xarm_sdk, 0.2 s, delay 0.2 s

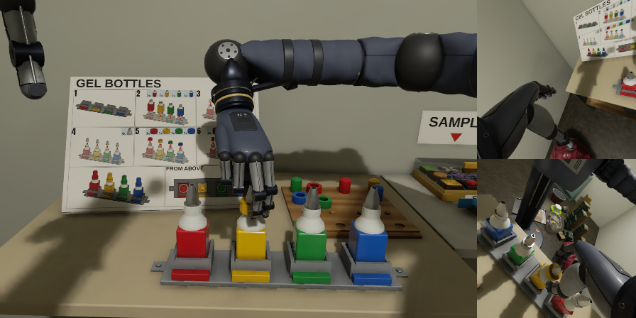R 515 -76 121, -1 0 -100, -83 55 1, 43, tips 15 17 125, 24 76 125, 6 76 126, -10 40 66, -22 39 59. L 523 227 323, 0 0 -100, -100 0 0, 96, tips 15 12 123, 21 -106 124, 4 -106 125, -13 -107 122, -28 -104 102. Base. Camera 201 323 351, 62 -72 -31, -75 -66 2
right.set_servo_cartesian([515.0, -75.7, 120.6, 179.5, -0.2, -123.5])
right.set_gripper_position(385)
right.move_thumb(14.7, 17.5, 124.5)
right.move_index(23.9, 75.8, 125.2)
right.move_middle(6.0, 76.1, 125.5)
right.move_ring(-9.6, 40.1, 65.6)
right.move_little(-21.6, 39.2, 59.2)
left.set_servo_cartesian([523.0, 226.6, 323.0, 180.0, 0.0, -90.0])
left.set_gripper_position(850)
left.move_thumb(15.1, 12.0, 123.1)
left.move_index(21.1, -105.7, 124.2)
left.move_middle(4.0, -106.2, 125.3)
left.move_ring(-12.5, -106.9, 121.5)
left.move_little(-28.1, -104.4, 102.2)
base.move(0.0, 0.0, 0.0)

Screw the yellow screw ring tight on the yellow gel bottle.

right.set_servo_cartesian([515.1, -75.6, 120.5, 179.6, -0.2, -123.5])
right.set_gripper_position(248)
right.move_thumb(14.8, 25.9, 124.5)
right.move_index(23.9, 67.0, 125.3)
right.move_middle(5.9, 67.4, 125.5)
right.move_ring(-9.6, 40.1, 65.2)
right.move_little(-21.5, 39.3, 59.3)
